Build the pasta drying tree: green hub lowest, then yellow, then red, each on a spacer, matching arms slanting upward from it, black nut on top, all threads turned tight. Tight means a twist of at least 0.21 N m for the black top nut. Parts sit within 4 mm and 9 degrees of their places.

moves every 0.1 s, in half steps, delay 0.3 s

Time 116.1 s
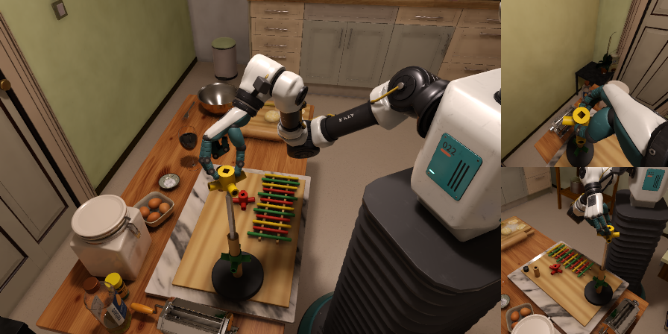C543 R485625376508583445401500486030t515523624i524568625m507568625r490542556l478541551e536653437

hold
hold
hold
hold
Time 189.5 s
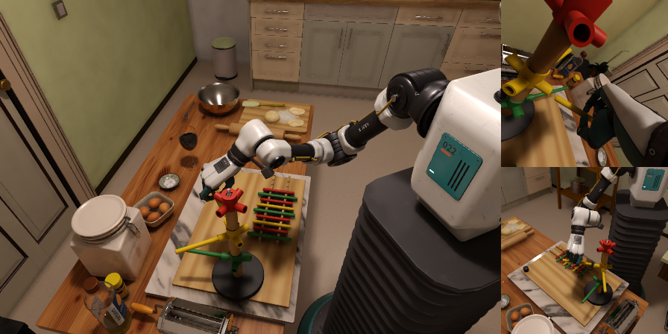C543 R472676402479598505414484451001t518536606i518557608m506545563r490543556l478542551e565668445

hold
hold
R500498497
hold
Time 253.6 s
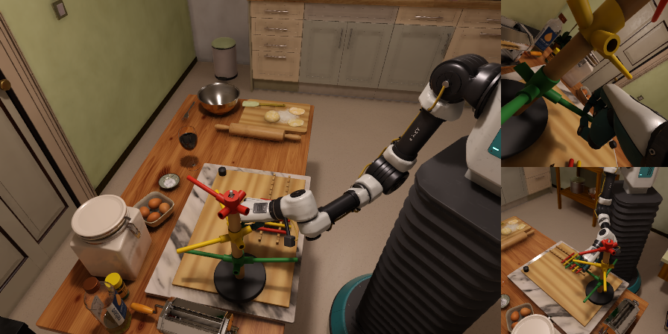C543 R489706399458588521410456502000t517536606i518557608m507545563r490543556l478542551e602679426

R495498485496506471500
R497498484496506461500
R498498489498504467500
R500496500500502482500
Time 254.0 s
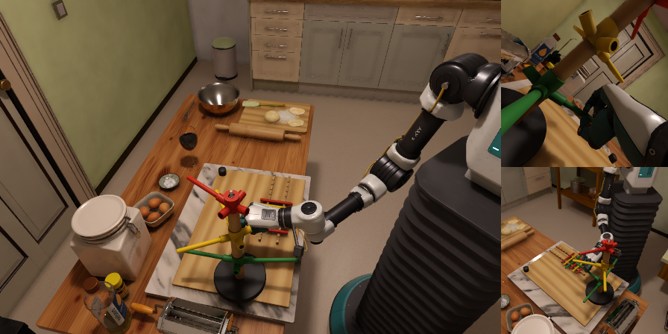C543 R489707397443580520419442498000t517536606i519556608m507545563r490543556l478542551e605679428

R501496504
R500496503500498497500
R498496501
hold
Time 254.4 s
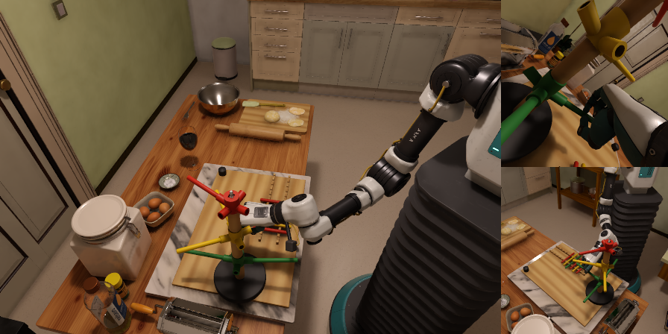C543 R489707397461590520409460502000t517535606i519556608m507545563r490543556l478542551e601678424

hold
hold
hold
hold
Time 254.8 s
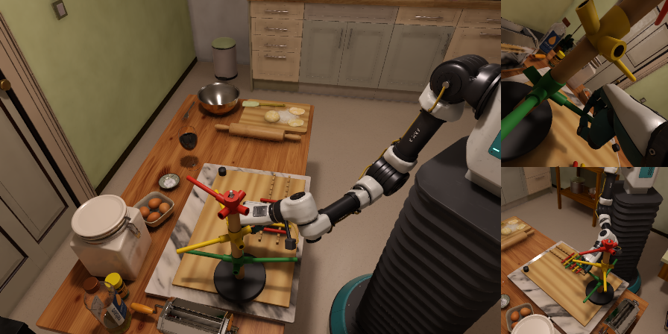C543 R489707397462590519408461501000t518535606i519556608m507545563r490543556l478542551e600678425

hold
hold
hold
hold
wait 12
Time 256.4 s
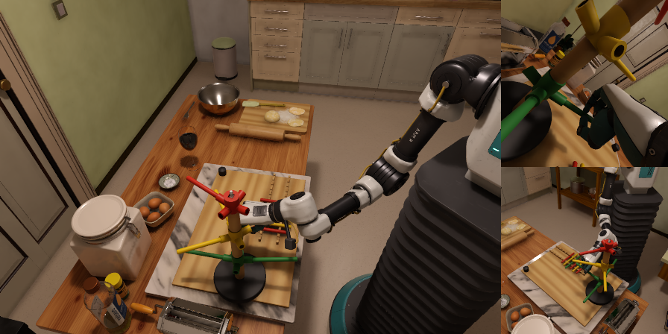C543 R489707397462590520408461501000t518535606i519556608m507545563r490543556l478542551e600678425

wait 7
R502496499498500501500t503514493i503486491
R503496500496498501500t501506498i501494497
R503494500t500499500i500501500
R503492500t500497500i500503500
R510480502t500495500i499505500
R517468504500504500500t500492500i499508500m500499504r500500503l500498502
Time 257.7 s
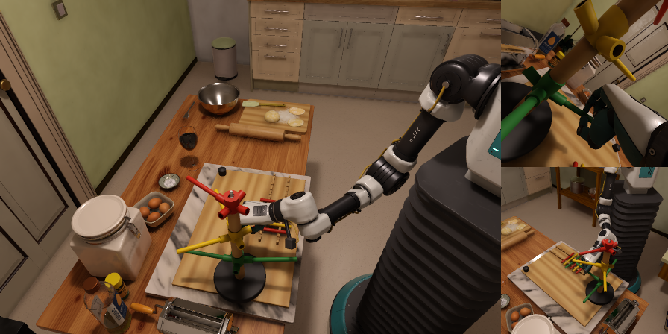C543 R489707397461590518408460501000t518535606i519556608m507545563r490543556l478542551e601678426

R525458510496514498500t500496500m500498507r500499504l500499503
R528460520488528495500m500498507r500498507l501498506
R533470535481540493500m500500506l500499504
R536486548478548490500m500501505r499501503l500500503
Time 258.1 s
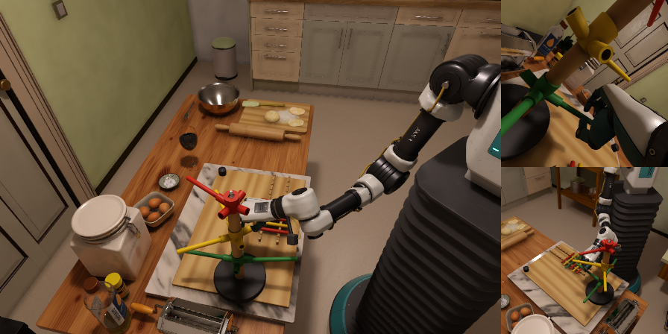C543 R490704398461590518408460502008t518530606i518561608m507544563r490543556l478542552e602679427

R537500555477552488500r500500502l500500502
R537510558475554490500r500500502
R536518556475554490500r500499503
R534522558475552487500r500499501l500500501
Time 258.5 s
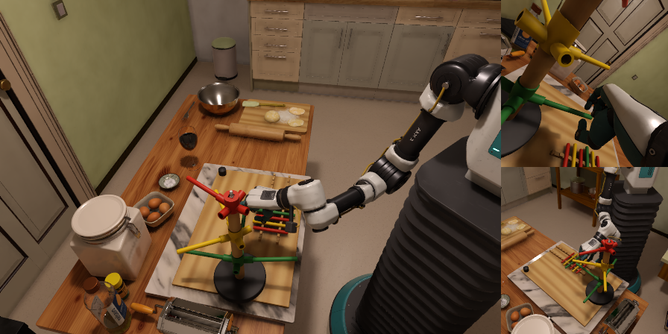C543 R497698404470594515410467529010t518529606i518565608m507543572r490541563l478540557e602679428

R530526556475552487500r500499501
R529528557474552488500
R527532556475552487500l501499501
R526534554475550487500
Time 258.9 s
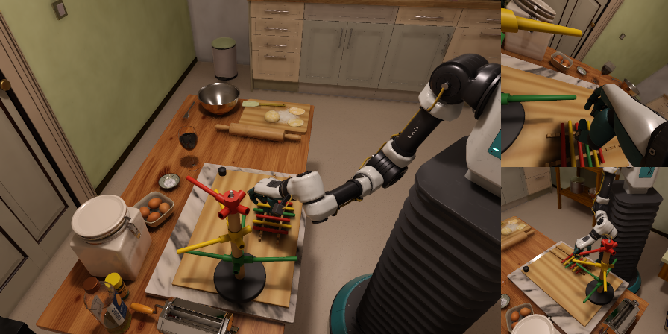C543 R505702416482598506427482565011t518529606i518565608m507543574r490541566l478540559e601678434

R525538553475552487500
R525538553475552487500
R523540551474552485500
R523542551474552485500
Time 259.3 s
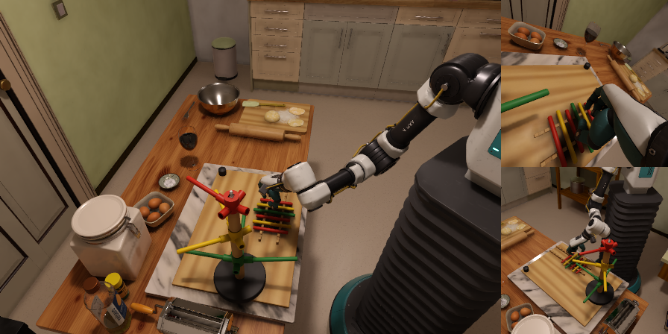C543 R511709427490599493455502589011t518529606i518565608m507543574r490540566l479539560e598675445

R522542550475548487500
R520540544480544489500
R516532534484532490500
R514522522489522494500
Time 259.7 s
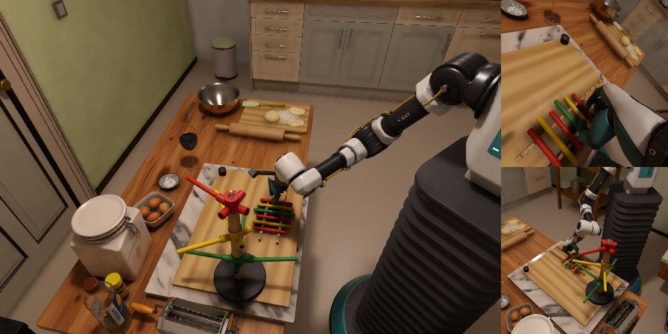C543 R516718438494597477491522597011t518529606i518565608m507543574r490540566l479539560e594668459

R508510512495512497500
R505504503
hold
R500498497
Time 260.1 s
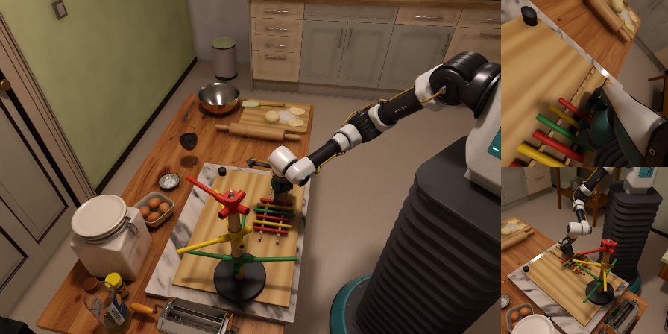C543 R519726445493594467517534593011t518529606i518565608m507543574r490540566l479539560e593662468

hold
hold
hold
hold
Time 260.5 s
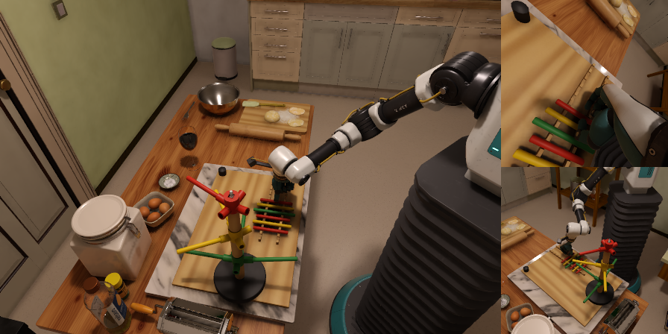C543 R519727446493594466519534592011t518529606i518565608m507543574r490540566l479539560e593661469

hold
hold
R500498497
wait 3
R499514496t500502499i500498499
R499528493t500505498i501495498m500500498r500501498l500501498
R501532492t500502499i500498499m499500500r500500499l500500499
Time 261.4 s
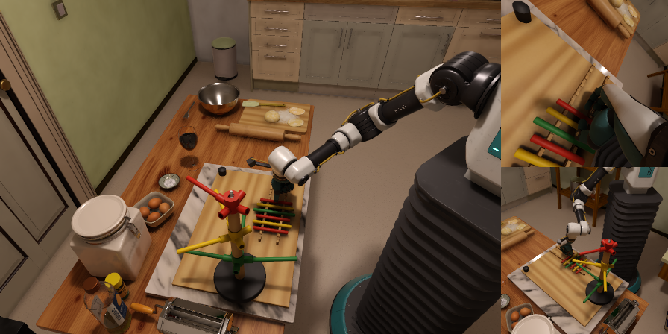C543 R519727446493594466519534592011t518529606i518565608m507543574r490540566l479539560e593661468

R500522494t501505499i501496498m500500498r500500498l500500498
R500512497t500499501i500500501m500500501r500500501l500500501
Rt500502500i500497500m500500499r500500499l500500499
Rt499497501i499502501m500500502r500500501l500500501
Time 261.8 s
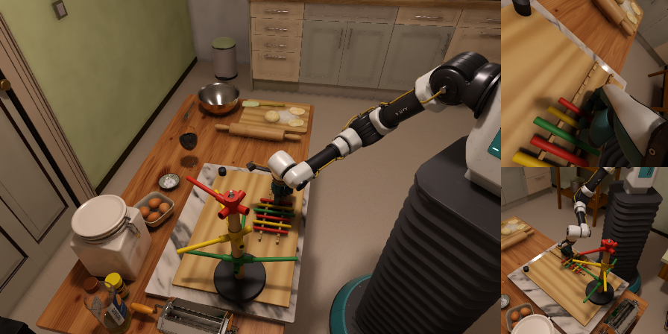C543 R519732445493594466519535592006t518532605i518562607m506543573r490540565l479539559e593665464

Rr500500501
Rt500497502
Rt500498502
Rt500503501i501496500
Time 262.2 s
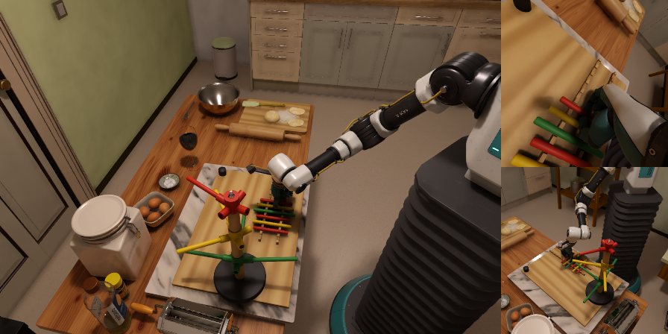C543 R519733445493594466519534592004t518533605i518561607m506543573r490540565l479539558e594665463

R502498499t500505500
Ri501496501
Ri500495501
Rt500498500i499500500
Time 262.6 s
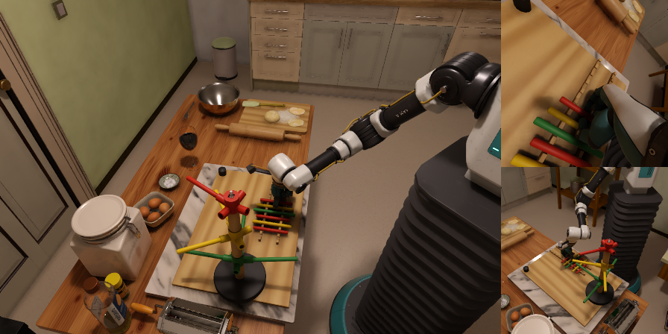C543 R519733445493594466519534592006t518531607i518562607m506543574r490540566l479539559e594665463

Rt500500499i500498498m500500499r500500499
Rt501503497i501496496m500500497r500500497l501500498
Rt501505497i501494497
Rm500500497r500500497l501500497
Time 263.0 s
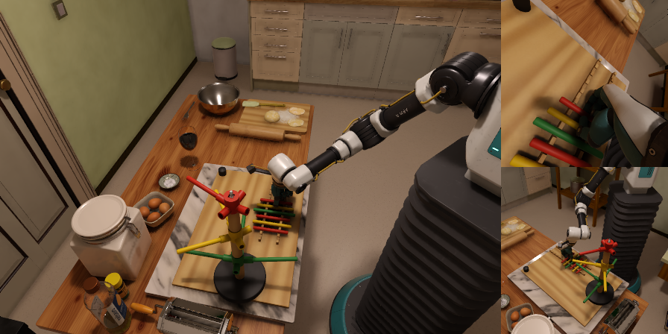C543 R519733445493594466519534592001t517535607i518559609m506543574r490540566l479539559e594665463

R502490499t500505498i501494498m500500497r500500497
R502482499t500506498m500500497r500500497l501500498
R500478500m500500497r500500497l500500498
R499480498i501494497m500500497r500500497l500500498
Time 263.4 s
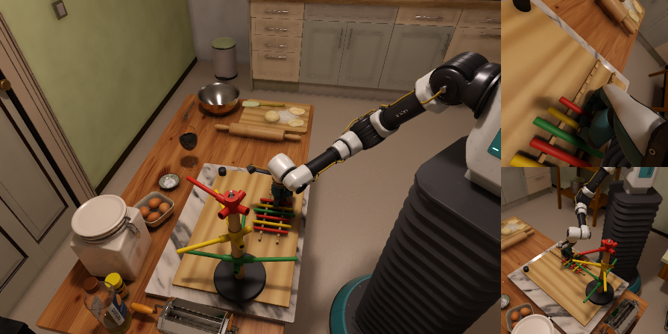C543 R519733445493594466519534592000t518535605i519557607m506543571r490540563l479539557e594665463

R502486499t501507497m500500497l500500498
Rm500500497r500501498l500501498
hold
Rm500501498r499501498l500501499
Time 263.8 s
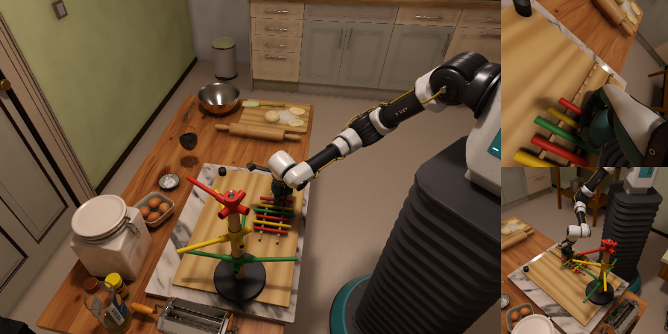C543 R519730445493594466519534592000t518535606i519557607m507544567r491540560l479539554e593664465

hold
R499490498500498500500
R500472497501496502500t500505498i501494498m500501499r500502499l500501499
R498452491504490507500
R490432479510478515500l500501499
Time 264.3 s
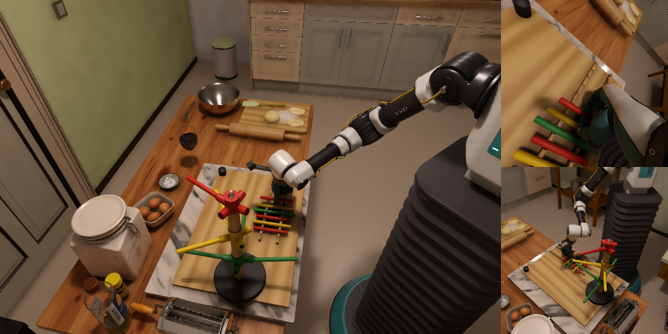C543 R519730445493594466519534592000t518535606i519557607m507544564r490541557l479540552e593664466

R484420466516466521500i501495497
R477408449521458524500
R475404437525458526500
R475402432528460526500
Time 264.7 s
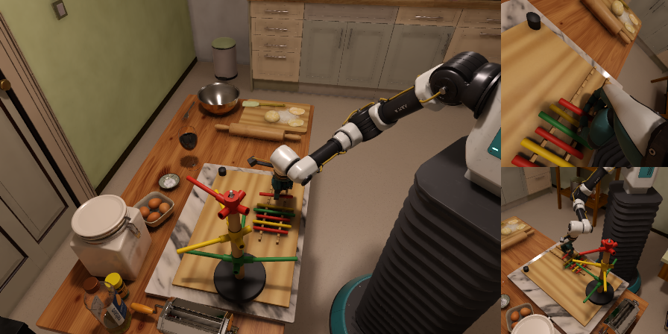C543 R518721443491595469510532594001t517535606i518557608m507545563r490542556l478542551e593662469

R475404429529460525500
R478404429532462522500
R479404430534464521500
R482402431536466517500
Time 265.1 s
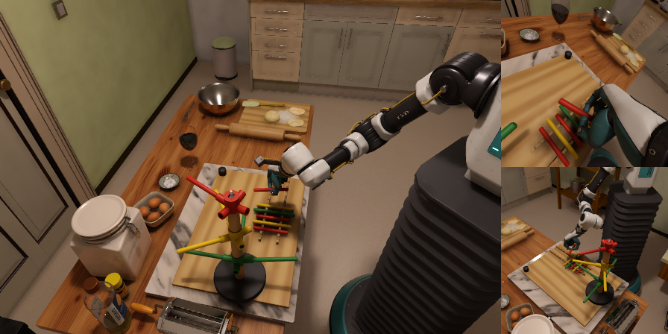C543 R513702433482596481477515596001t517535606i518557608m507545563r490543556l478542551e595669458

R486402432539468514500
R489400433542468511500
R490400434542470509500
R490398437542472503500
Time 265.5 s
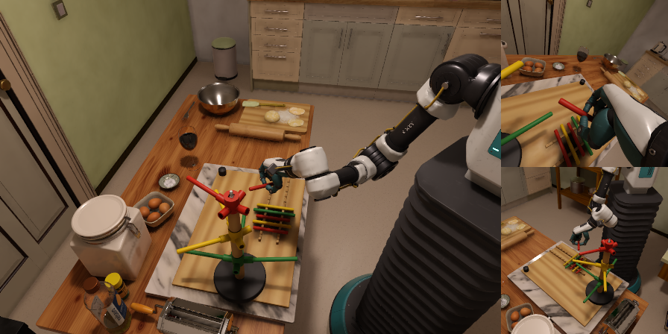C543 R508683420471596497453488587001t517535606i518557608m507545563r490543556l478542551e595676435

R491400441544472496500
R491406444544474493500
R491426453537478491500
R490454464528484492500
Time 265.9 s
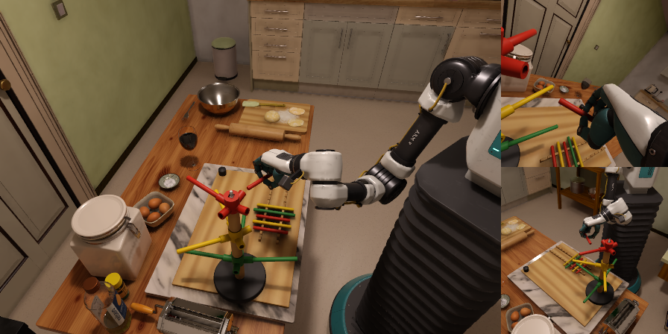C543 R505662408464592518438462568001t517535606i518557608m507545563r490543556l478542551e594675412

R493478477516490494500
R498492489509496498500
R502496496503498500500
hold
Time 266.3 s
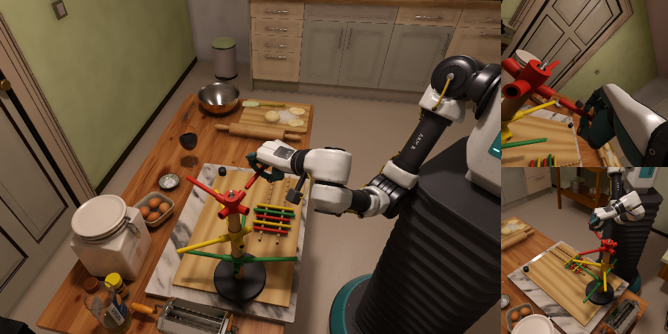C543 R503647399466587537426451546001t517535606i518557608m507545563r490543556l478542551e590670397

hold
hold
hold
hold
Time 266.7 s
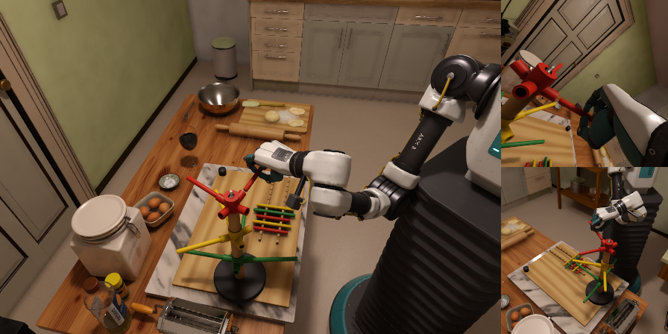C543 R502647397466585539424450542001t517535606i519557608m507545563r490543556l478542551e590670396

hold
hold
R504496502
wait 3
R500496494500502500500
R496498490498504501500
R494498487
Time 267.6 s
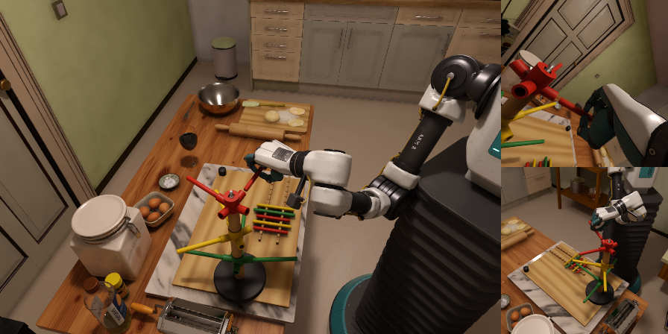C543 R502647398466586539424450542001t517535606i518557608m507545563r490543556l478542551e590670396

R495498488
R496498490
R499498490
R499498493t502505498
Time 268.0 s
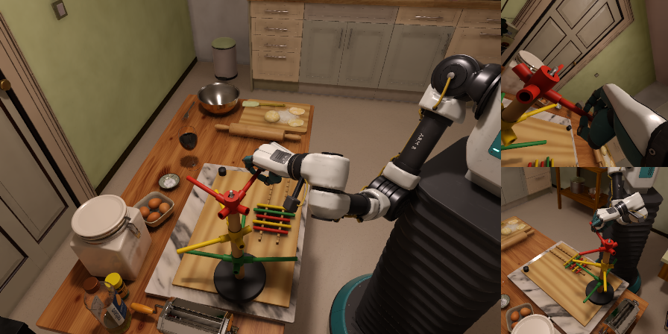C543 R501647396466586539425450544001t517535606i519557608m507545563r490543556l478542551e589669395

hold
hold
Rt503509496i502491495m500499501r500500501l501500501
R502498496503500503500t503515492i503486491
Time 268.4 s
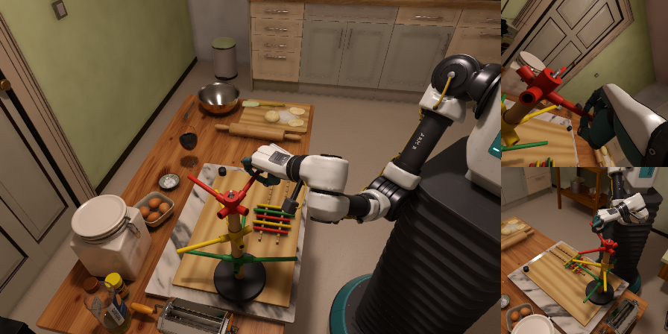C543 R500647395466586539425450544001t517535606i518557608m507545563r490543556l478542551e589668394

R505500493517498517500t503516491i503485490
R508500491532496533500t503516491i503484490r500501499
R508502491542492548500m500501499l500500499
R505502493545488559500
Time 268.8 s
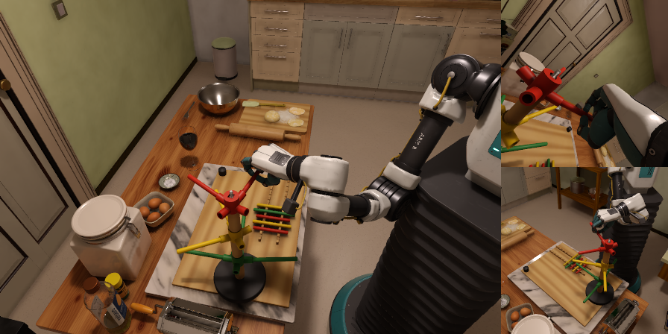C543 R500647395464584541426448543000t517536606i519557608m507544563r490542557l479542552e589668394

R503504495548486564500
R502504493549484566500
R502506493549484566500
R500506494549482566500
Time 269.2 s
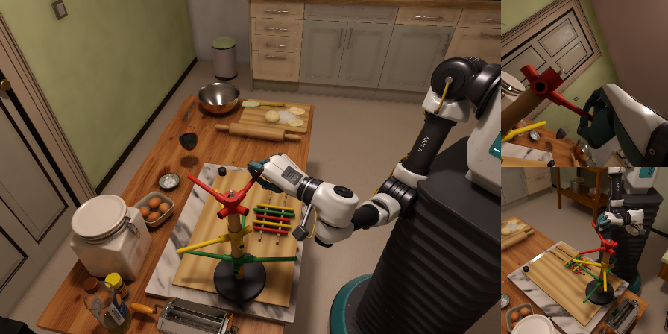C543 R500646394438552558449416520000t517537605i519557608m507545563r490543556l478542551e601675401

R500506494549482566500
R498504494548484564500
R498504494543486558500
R498502494534488545500
